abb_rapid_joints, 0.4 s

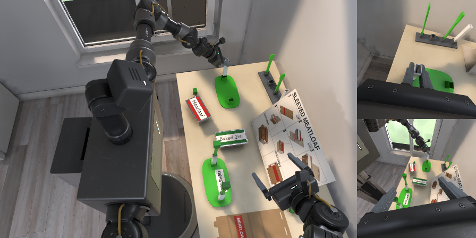R joints 90 37 -64 101 -63 39 -127, 486 -65 464, -24 82 -52, 88 41 23, 110. L joints 76 95 -114 104 -6 -15 -86, 454 636 149, 72 9 -69, 12 -99 0, 15. Torso joints 837. Camera 248 -298 1183, -5 49 -87, 100 0 -6
T_ROB_R: MoveAbsJ [90.0,36.7,-63.6,100.8,-63.3,39.1,-127.4], vmax, fine, tool0;
T_ROB_R: g_MoveTo 110.0;
T_ROB_L: MoveAbsJ [75.9,94.6,-113.8,103.9,-6.1,-14.8,-86.1], vmax, fine, tool0;
T_ROB_L: g_MoveTo 14.6;
Set_torso [836.7];

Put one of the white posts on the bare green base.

T_ROB_R: MoveAbsJ [90.1,36.6,-63.7,100.7,-63.3,39.1,-127.5], vmax, fine, tool0;
T_ROB_L: MoveAbsJ [72.9,92.1,-116.6,101.4,-0.3,-14.2,-86.5], vmax, fine, tool0;
T_ROB_L: g_MoveTo 0.0;
